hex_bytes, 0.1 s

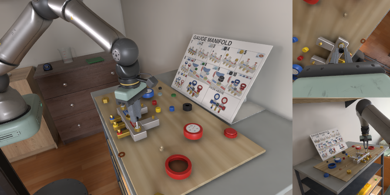R -73 343 521, 0 100 0, -53 0 -85, 17. Camera 439, -5 46 88, 99 11 0

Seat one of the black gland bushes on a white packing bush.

8007FF851800800800F0C
